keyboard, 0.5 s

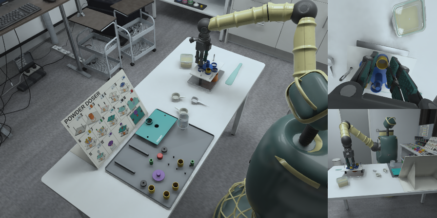R 218 1058 1347, -1 100 0, 61 0 79, 32. Base. Camera 1185, -1 75 67, 100 1 0

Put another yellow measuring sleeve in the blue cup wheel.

> a1 r31 s6
